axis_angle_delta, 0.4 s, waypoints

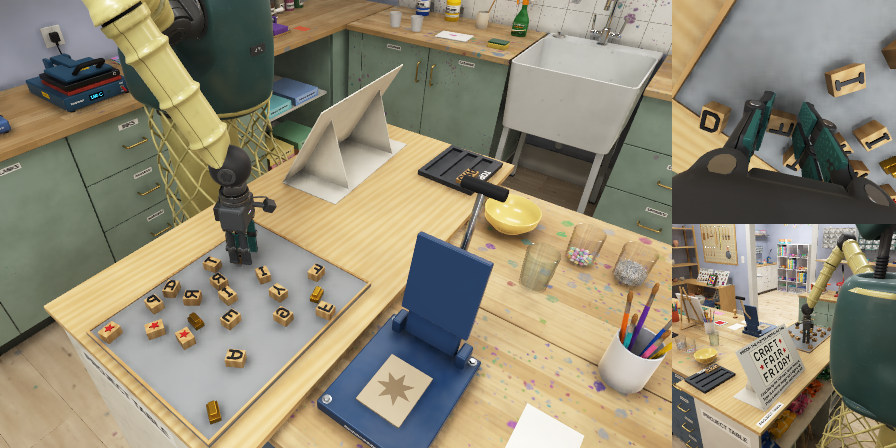R 552 -468 38, 0 0 -100, 44 -90 0, 34. Base. Camera 1212 -1014 770, -46 64 -62, 81 58 0

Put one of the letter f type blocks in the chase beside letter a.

position: 0.1 0.0 0.6; rotation: 0.16 -0.14 0.98 0.1; gripper: 2.4
base: 0.0 0.0 0.0
